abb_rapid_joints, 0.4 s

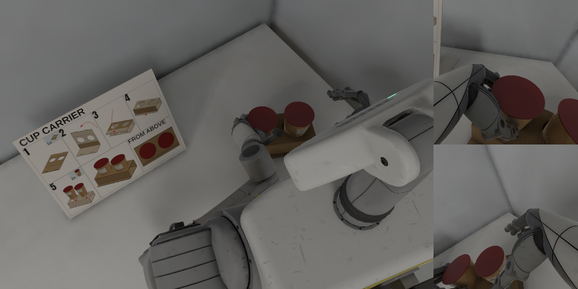R joints -30 50 -19 130 -9 -21 113, 421 -292 201, 42 73 -54, 87 -50 1, 104, tips 9 -10 133, 25 110 136, 6 112 135, -12 113 131. L joints 15 12 -68 100 -29 -66 125, 497 -103 97, 29 -63 -72, -89 -45 4, 69, tips 12 -9 134, 26 -95 135, 6 -92 135, -11 -89 131. Torso joints 923. Base. Camera -51 238 1162, 45 -16 -88, -36 -93 -1
T_ROB_R: MoveAbsJ [-29.5,49.8,-19.2,130.5,-9.2,-21.2,112.8], vmax, fine, tool0;
T_ROB_R: g_MoveTo 103.7;
T_ROB_R: Set_thumb [8.8,-10.0,133.1];
T_ROB_R: Set_index [24.8,110.1,135.6];
T_ROB_R: Set_middle [6.4,112.2,135.4];
T_ROB_R: Set_ring [-11.5,112.7,131.3];
T_ROB_L: MoveAbsJ [15.1,12.3,-67.9,100.5,-28.7,-66.1,125.3], vmax, fine, tool0;
T_ROB_L: g_MoveTo 68.5;
T_ROB_L: Set_thumb [11.7,-8.6,134.3];
T_ROB_L: Set_index [26.2,-95.2,135.5];
T_ROB_L: Set_middle [6.4,-91.5,134.8];
T_ROB_L: Set_ring [-11.0,-89.3,131.0];
Set_torso [923.3];
Set_base [0.0,0.0,0.0];

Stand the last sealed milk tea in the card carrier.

T_ROB_R: Set_thumb [8.3,-10.5,132.8];
T_ROB_R: Set_index [24.8,111.6,135.4];
T_ROB_R: Set_middle [6.5,111.8,135.6];
T_ROB_L: MoveAbsJ [15.1,12.3,-67.8,100.3,-28.8,-65.9,125.5], vmax, fine, tool0;
T_ROB_L: g_MoveTo 73.0;
T_ROB_L: Set_thumb [11.2,-5.9,133.3];
T_ROB_L: Set_index [26.4,-97.9,135.4];
T_ROB_L: Set_middle [6.3,-93.9,134.9];
T_ROB_L: Set_ring [-11.0,-91.9,131.0];
